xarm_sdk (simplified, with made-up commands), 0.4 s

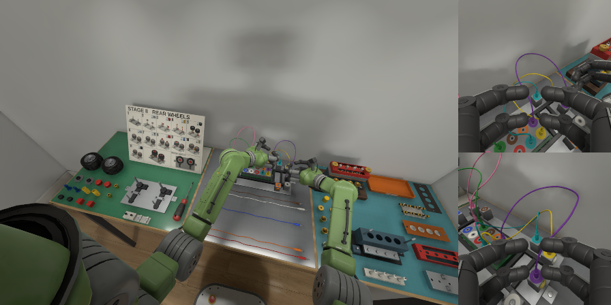R 664 -166 966, 71 53 -47, 60 -80 -1, 12, tips 18 -14 131, 18 14 131, -18 14 131, -18 -14 131. L 661 -54 1034, 68 -56 -47, -63 -77 0, 12, tips 18 14 131, 18 -14 131, -18 -14 130, -18 14 131. Base. Camera 111 15 1633, 65 14 -75, 21 -98 0
right.set_servo_cartesian([663.6, -166.4, 966.3, -179.3, -62.1, 36.3])
right.set_gripper_position(83)
right.move_thumb(18.1, -14.2, 131.0)
right.move_index(18.4, 14.2, 130.5)
right.move_middle(-18.4, 14.5, 130.8)
right.move_ring(-18.4, -14.3, 130.7)
left.set_servo_cartesian([660.5, -54.3, 1033.8, -180.0, -61.9, -39.3])
left.set_gripper_position(81)
left.move_thumb(18.1, 14.0, 130.7)
left.move_index(18.4, -14.0, 130.5)
left.move_middle(-18.4, -14.5, 130.2)
left.move_ring(-18.4, 13.6, 130.7)
base.move(0.0, 0.0, 0.0)

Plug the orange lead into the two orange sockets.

right.set_servo_cartesian([621.6, -176.3, 1012.7, -180.1, -61.9, 37.4])
right.set_gripper_position(84)
right.move_thumb(18.1, -14.1, 131.0)
right.move_index(18.4, 14.6, 130.8)
right.move_middle(-18.4, 14.3, 130.7)
right.move_ring(-18.4, -14.9, 130.9)
left.set_servo_cartesian([609.3, -26.0, 1031.7, -177.2, -58.1, -45.0])
left.move_thumb(18.1, 13.7, 130.5)
left.move_index(18.4, -14.7, 130.7)
left.move_middle(-18.4, -14.0, 130.5)
left.move_ring(-18.4, 13.4, 130.7)
base.move(-0.1, -0.1, 0.0)
